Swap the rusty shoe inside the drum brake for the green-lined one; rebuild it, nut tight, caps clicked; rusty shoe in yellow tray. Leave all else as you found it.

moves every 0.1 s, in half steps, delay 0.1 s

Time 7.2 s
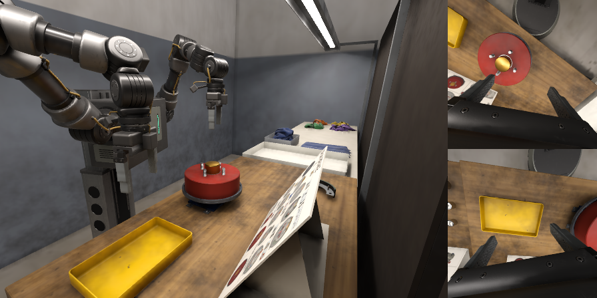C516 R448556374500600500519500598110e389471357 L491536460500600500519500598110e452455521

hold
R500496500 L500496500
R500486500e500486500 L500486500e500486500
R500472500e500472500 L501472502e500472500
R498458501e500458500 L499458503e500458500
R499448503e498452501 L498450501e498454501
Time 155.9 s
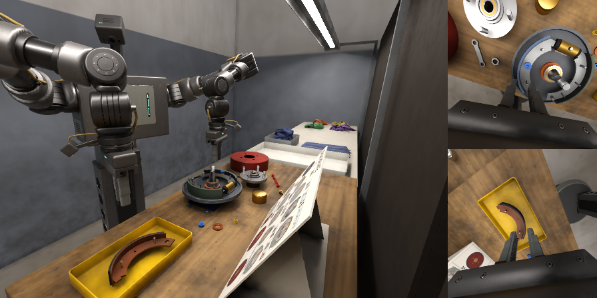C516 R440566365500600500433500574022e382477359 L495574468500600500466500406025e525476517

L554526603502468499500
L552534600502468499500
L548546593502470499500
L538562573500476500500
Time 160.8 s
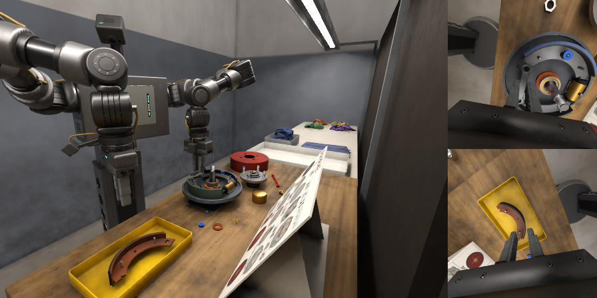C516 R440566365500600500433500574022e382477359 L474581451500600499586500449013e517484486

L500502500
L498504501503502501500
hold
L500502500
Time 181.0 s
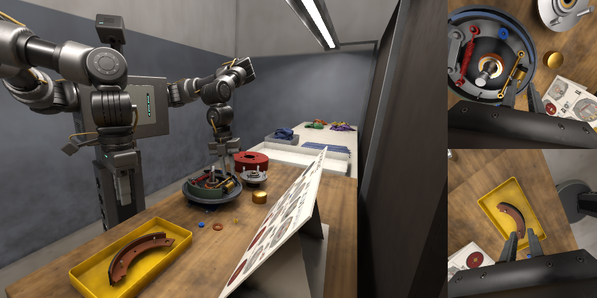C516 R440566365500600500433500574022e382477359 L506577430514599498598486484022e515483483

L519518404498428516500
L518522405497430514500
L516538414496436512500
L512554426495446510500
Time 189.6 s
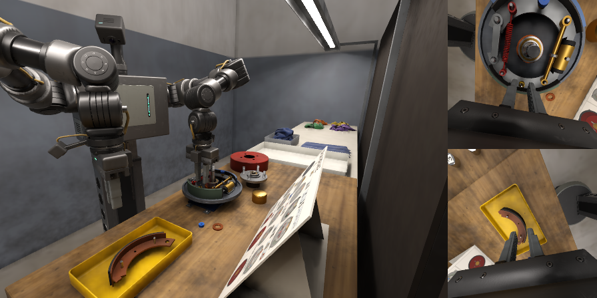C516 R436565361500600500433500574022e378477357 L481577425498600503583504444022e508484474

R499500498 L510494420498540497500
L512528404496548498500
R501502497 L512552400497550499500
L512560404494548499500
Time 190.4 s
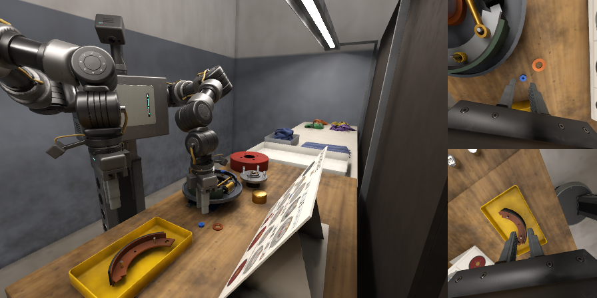C516 R436566361500600500433500574022e378477357 L484595398500600501549501413028e490498453

L502528499
hold
hold
hold
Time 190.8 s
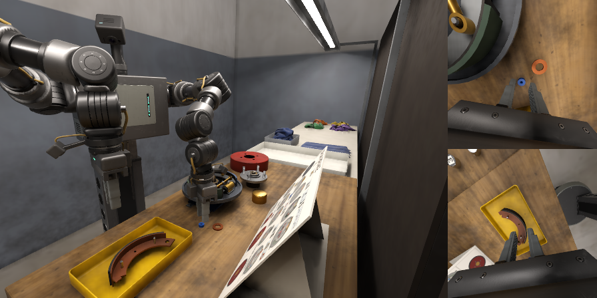C516 R436566361500600500433500574022e378477357 L484599398500600500549500413028e490500453

hold
L498514501500502500500e499504498
L497528499e494514494
L496534500e500526496
L498528501
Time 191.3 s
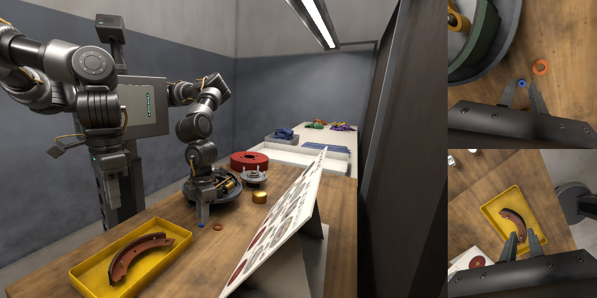C516 R436566361500600500433500574022e378477357 L483603398500600500548500412028e489503452

L500516500
hold
hold
L501500502498500501472
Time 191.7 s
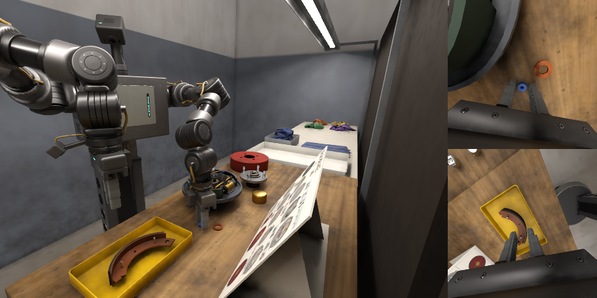C516 R436566361500600500433500574022e378477357 L483605398500600500548500412028e489505452

hold
hold
hold
hold
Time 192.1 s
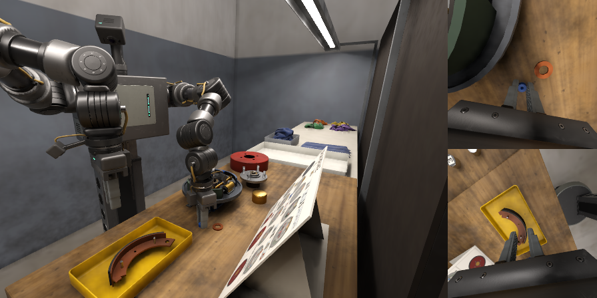C516 R436566361500600500433500574022e378477357 L484605398500600500548500412017e490505453

hold
hold
hold
L500480500
L500460500
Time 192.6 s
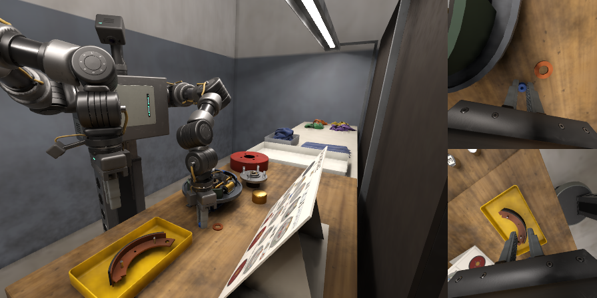C516 R436566361500600500433500574022e378477357 L484603398500600499548499412017e490504453

L499440503500498500500
L497432509502496499500
L496428524502488499500
L495428541501480502500
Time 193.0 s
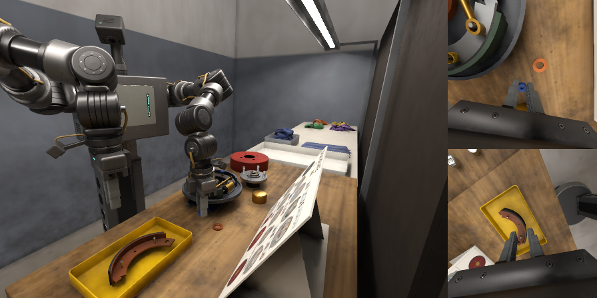C516 R436566361500600500433500574022e378477357 L483590401501600500553499415017e492495456

L492434562501468502500
L492442579501460502500e552452559
L488446589501454502500
L488452589501454502500
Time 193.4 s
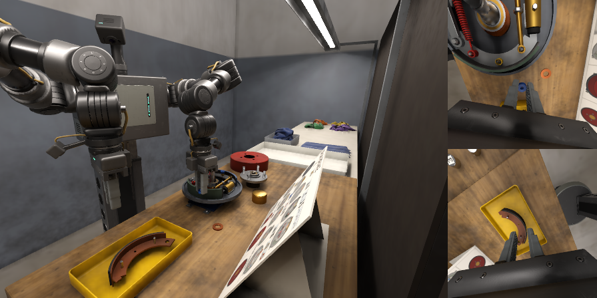C516 R436566361500600500433500574022e378477357 L482579414500600499572499430017e503485467

L489478576501460502500
L491508560503468501500
L494528535503482501500
L499532513
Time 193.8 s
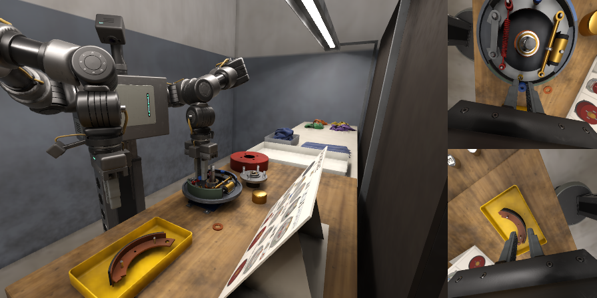C516 R436566361500600500433500574022e378477357 L480579427500600500585500448017e510486475

L501522502
hold
L498502501
L498500501
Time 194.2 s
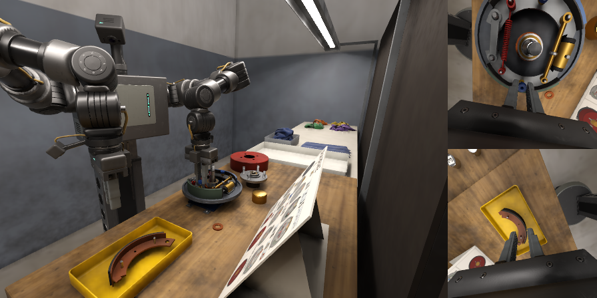C516 R436566361500600500433500574022e378477357 L480581427500600500585500448017e510488474

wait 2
L500502500
L500504500499498498500
L500510500
L500516500
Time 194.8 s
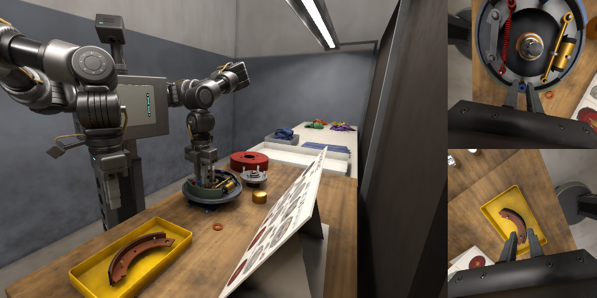C516 R436566361500600500433500574022e378477357 L480582427500600500586500449017e510488474

L500518500
L500516500
L500514500
L500518500
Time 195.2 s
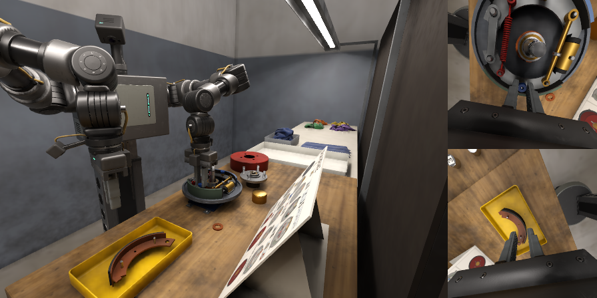C516 R436566361500600500433500574022e378477357 L480584427501600500586499449017e510490473

hold
hold
L501510502
L501506502
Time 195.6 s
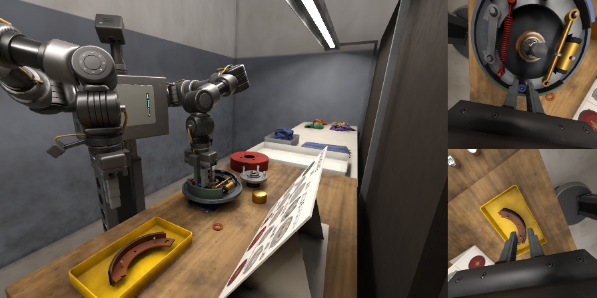C516 R436566361500600500433500574022e378477357 L480584427501600499586499449017e510490474

L501500502
L500494500
hold
hold
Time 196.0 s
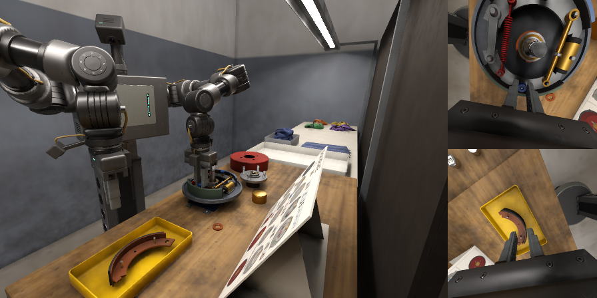C516 R436566361500600500433500574022e378477357 L480584427500600500586500449017e510490473

hold
L500494500500500500511
hold
hold
hold
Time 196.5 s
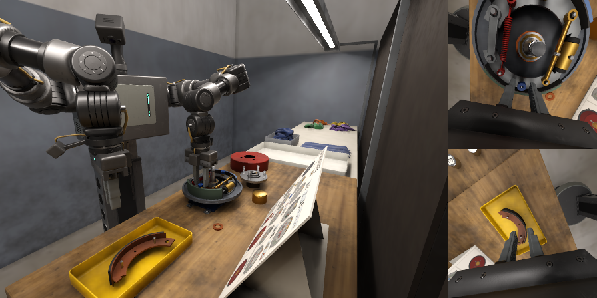C516 R436566361500600500433500574022e378477357 L480584427500600500586500449028e510490474

L501490502
L501470502e497472507
L501444502
L503422505500502500500
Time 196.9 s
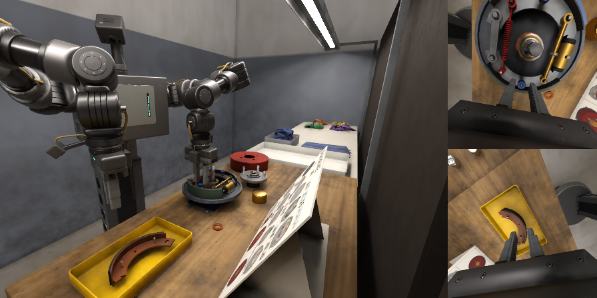C516 R436566361500600500433500574022e378477357 L480576427500600500586500449028e510485475

L519422519500510500500
L542438540500518500500e516440559
L564466559500526500540e523448573
L577494567501530502540e535474580
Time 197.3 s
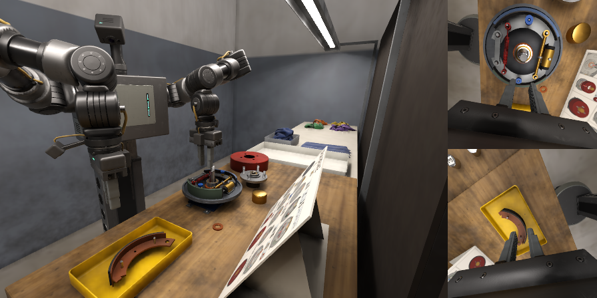C516 R436566361500600500433500574022e378477357 L489565435501600499578499437028e512474485

L580514572501534502540e540498581
L580520572500534500540
L580520572500532500528
L580520572502532499500
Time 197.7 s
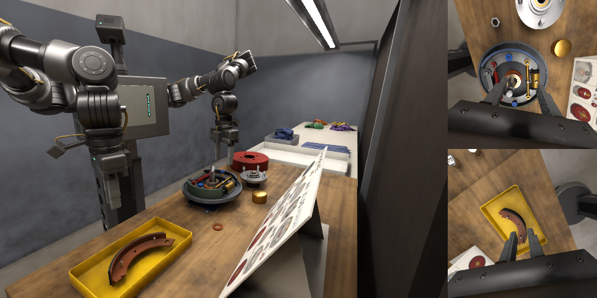C516 R436566361500600500433500574022e378477357 L506569450499600499561500421074e521475502

L580520572502534499500
L580520572500534500500e522510579
L580520572500534500500
L580520572499532498500e518524576
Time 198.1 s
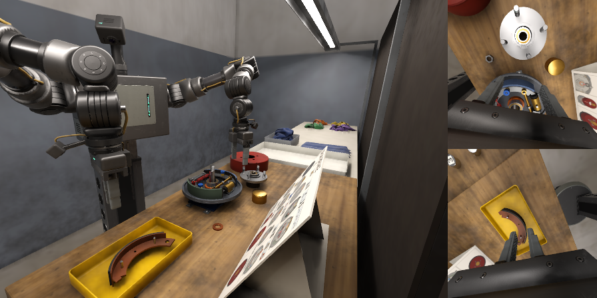C516 R436566361500600500433500574022e378477357 L520573462499600500543500410074e526477518

L575522568501530497500e519540571
L567530559502528499500e516536561
L546534542500520500500e508526535
L525536520
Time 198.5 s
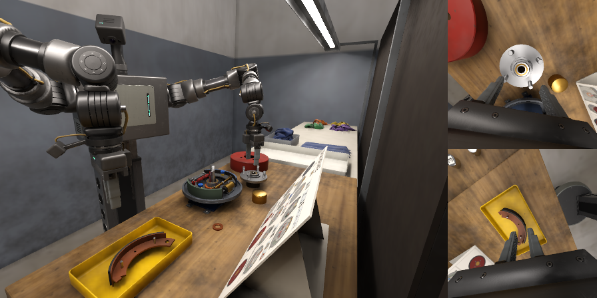C516 R436566361500600500433500574022e378477357 L534579475499600500525500403074e529484530

L508528505
L500514500
hold
L498500501
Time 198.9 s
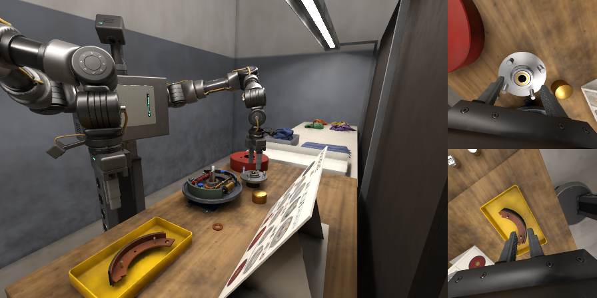C516 R436566361500600500433500574022e378477357 L534582475500600500525500403074e530486530

hold
L500500500500502500500
hold
L499508498
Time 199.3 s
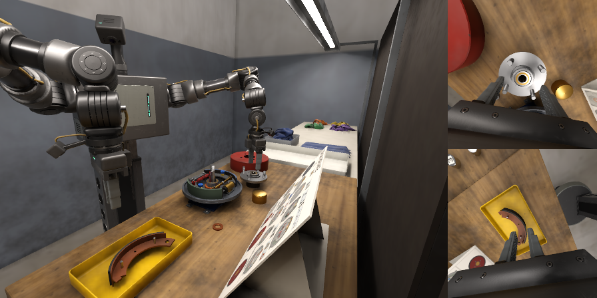C516 R436566361500600500433500574022e378477357 L534582475500600500524500403074e530486530

L499522498
L499534498e507530496
L500540500e508538497
L500540500e507536496
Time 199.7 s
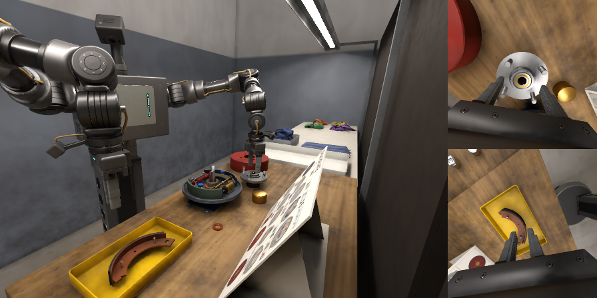C516 R436566361500600500433500574022e378477357 L534589475500600500524500403074e531491529

L500534500
L500522500
L498512501
hold
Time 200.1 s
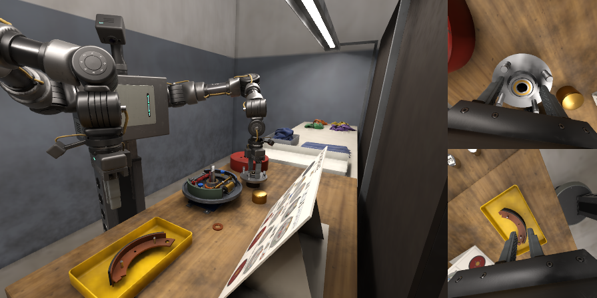C516 R436566361500600500433500574022e378477357 L534593475500600500524500403074e531495528

hold
L500498500502500499460
L500498500502500499460
L499500498500500500460
L500500500500500500460
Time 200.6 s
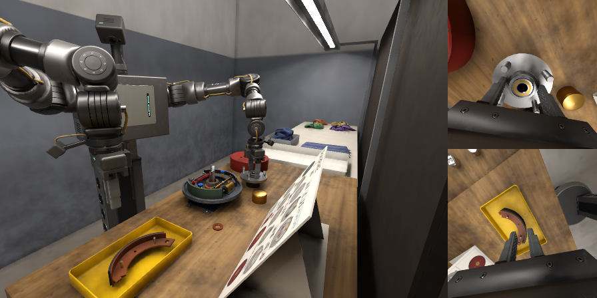C516 R436566361500600500433500574022e378477357 L534593475500600500524500403060e531495528

L500500500500500500490
L500500500500500500490
L500500500500500500490
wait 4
L500478500
L500454500
L501418497
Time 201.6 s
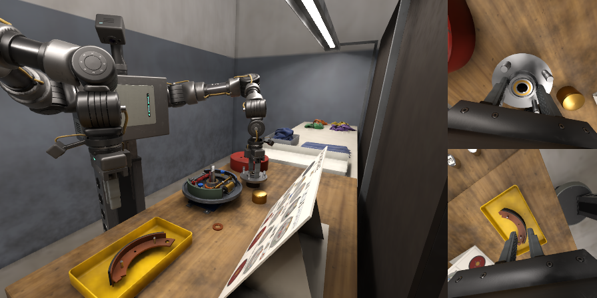C516 R437566361500600500433500574022e378477357 L535591475500600501524501403060e531494529

L495382496
L490370495
L484372489e482432509
L465394475e477428486
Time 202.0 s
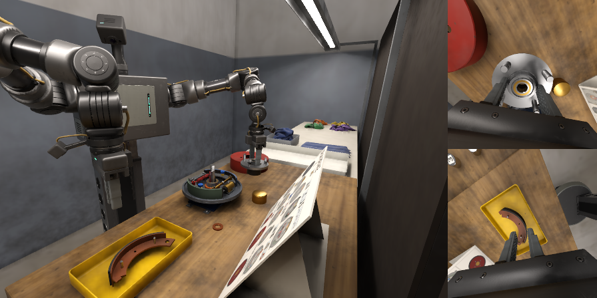C516 R436566361500600500433500574022e378477357 L534572475500600501524501403060e529482532

L446414456e474426467
L423438443e476442451
L410456434e479460438
L405470433e479470430
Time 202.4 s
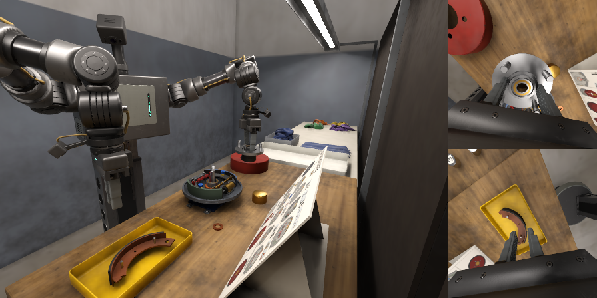C516 R437566361500600500433500574022e378477357 L522559466500600501524500403060e524471523

L405474433e477474424
L407474434e474476422
L408474435e468476421
L412474438e464478426
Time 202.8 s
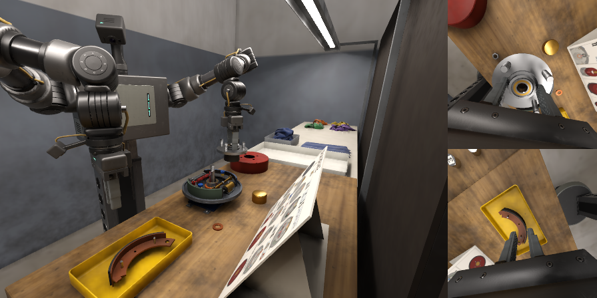C516 R437566361500600500433500574022e378477357 L504555452500600501524501403060e519467506

L419478445e467482433
L445492462e476492451
L468504480e488502470
L490506495e497504488
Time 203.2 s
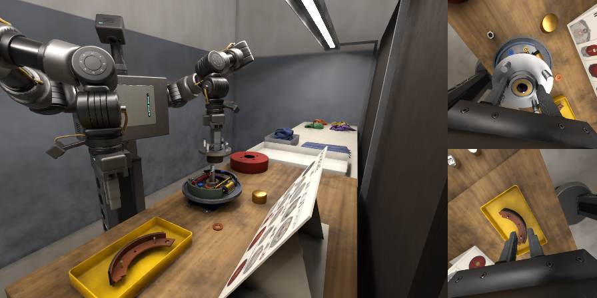C516 R436566361500600500433500574022e378477357 L490554443500600501524500403060e514466495

Le499500498
Le499496503
Le499496503
Le498492504
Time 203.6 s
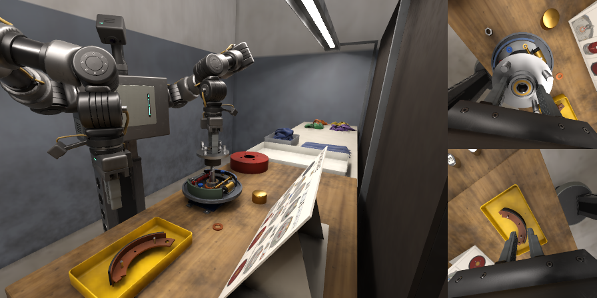C516 R436566361500600500433500574022e378477357 L489556442500600500524500403060e514467495

hold
hold
L499492503498498501500
L497496502
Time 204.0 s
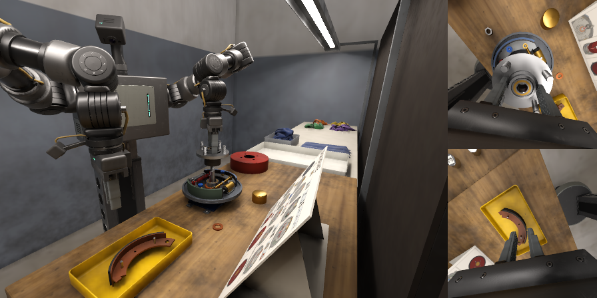C516 R436566361500600500433500574022e378477357 L489556442500600500524500403060e514467495

L497506502
L497518502e501512490
L498528501e504520488
L498530501e504520488
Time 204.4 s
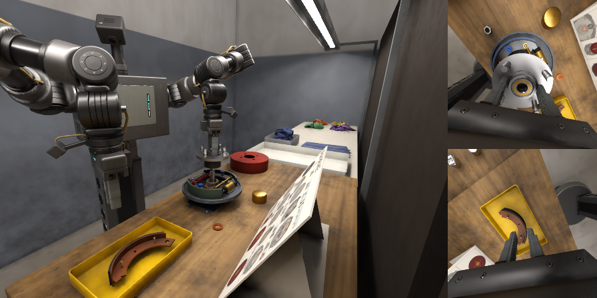C516 R436566361500600500433500574022e378477357 L489561442500600500525500403060e516470494

L498530501e502518489
L497528502e502520489
L497528502e502522489
L497526502e503522491
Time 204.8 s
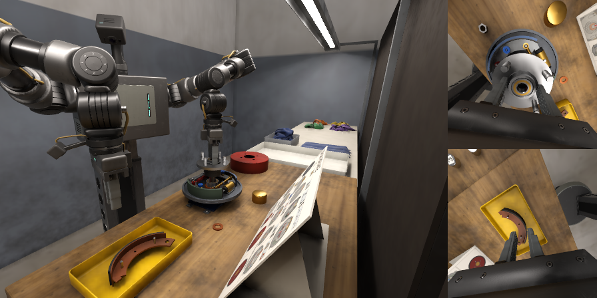C516 R436566361500600500433500574022e378477357 L489569442500600500525500403060e517476492

L498528501e502522489
L498526501e503524491
L499520503e499516491
L497510502e500508496
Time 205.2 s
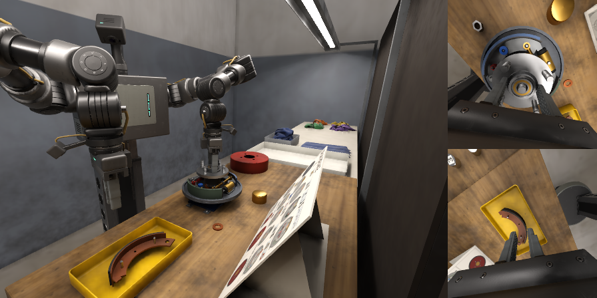C516 R436566361500600500433500574022e378477357 L489577442500600500525500403060e518481490

Le498500497
hold
hold
hold
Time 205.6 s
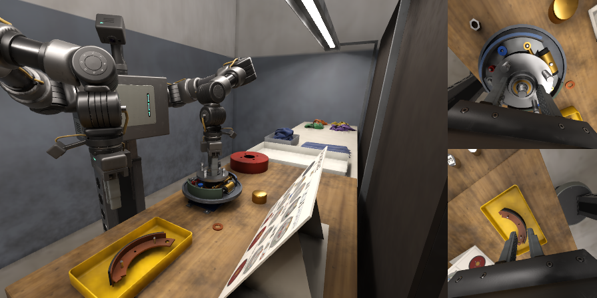C516 R436566361500600500433500574022e378477357 L489578442500600500525500403060e518482489

L498502501499500498514
hold
hold
hold
L501490502
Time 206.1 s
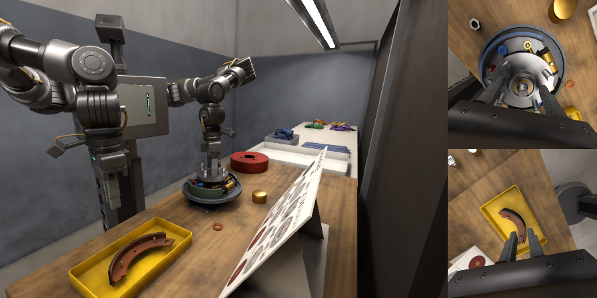C516 R436566361500600500433500574022e378477357 L489578442500600500525499403074e518482489

L501468502
R498498501 L500438500e489452516
L499412498e482436521
L501412480500492500500e477442508
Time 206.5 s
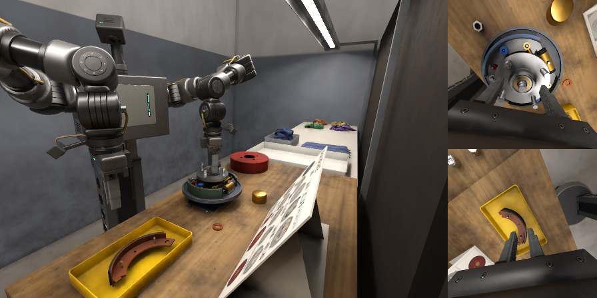C516 R436566361500600500433500574022e378477357 L489567442500600499525499403074e516474492

L507436448501482502500e472464478
L514478418501474502468
L517518401500470500500
L517548397500468500500
